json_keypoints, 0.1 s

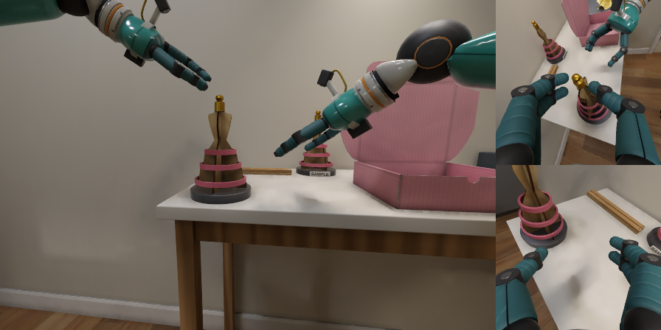R 617 -27 111, 53 66 -53, 82 -55 14, 89, tips 0 -54 146, 12 52 147, -12 53 146. L 595 168 241, 42 -74 -52, -90 -27 -35, 28, tips 0 23 146, 12 -22 146, -12 -22 147. Base. Head 8 8. Camera 182 13 131, 98 14 -14, 14 -99 0
{"right": {"points": [553.5, -106.2, 175.5, 572.5, 3.0, 104.0, 662.3, -57.7, 118.9], "thumb": [0.0, -53.9, 145.6], "index": [11.5, 52.3, 147.0], "middle": [-11.5, 53.1, 146.4]}, "left": {"points": [545.0, 256.9, 303.5, 573.8, 161.3, 232.7, 617.1, 174.1, 249.5], "thumb": [0.0, 23.3, 145.8], "index": [11.5, -21.6, 146.3], "middle": [-11.5, -22.4, 146.6]}, "base": [0.0, 0.0, 0.000], "head": [0.140, 0.140]}

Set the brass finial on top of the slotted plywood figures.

{"right": {"points": [553.5, -106.1, 175.5, 572.4, 3.1, 103.9, 662.5, -57.8, 118.9], "thumb": [0.0, -54.1, 145.6], "index": [11.5, 52.1, 146.7], "middle": [-11.5, 53.2, 146.8]}, "left": {"points": [530.3, 284.2, 330.5, 558.6, 188.5, 259.7, 602.3, 201.3, 276.5], "thumb": [0.0, 24.1, 145.1], "index": [11.5, -21.3, 146.4], "middle": [-11.5, -23.0, 146.5]}, "base": [0.1, -0.2, 0.000], "head": [0.138, 0.140]}
